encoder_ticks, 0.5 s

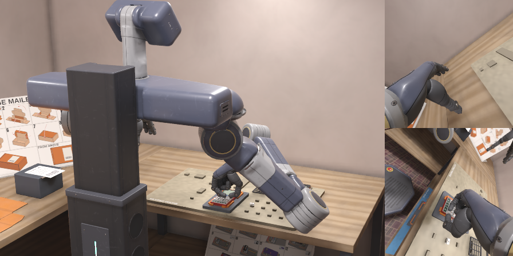R joints 60 47 -82 117 69 -86 -39, 360 -112 46, 8 -11 -99, 7 99 -11, 2, tips 18 34 106, 18 58 108, 7 44 69, -10 40 62, -22 40 56. L joints 7 25 8 128 9 -101 -9, 467 251 161, 26 0 -97, -97 0 -26, 96, tips 15 12 123, 21 -106 124, 4 -106 125, -13 -107 122, -28 -104 102. Torso joints 520. Base. Camera -1191 -782 760, 86 44 -28, 45 -89 -2
2726,2588,1113,3379,2828,1067,1608,2,18,34,106,18,58,108,7,44,69,-10,40,62,-22,40,56,2130,2328,2134,3500,2151,896,1942,96,15,12,123,21,-106,124,4,-106,125,-13,-107,122,-28,-104,102,520,0,0,2048

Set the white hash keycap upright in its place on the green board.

2695,2583,1102,3382,2793,1079,1636,0,18,37,105,18,55,107,7,44,69,-10,40,61,-21,40,56,2130,2328,2134,3500,2152,895,1942,96,15,12,123,21,-106,124,4,-106,125,-13,-107,122,-28,-104,102,520,0,0,2048
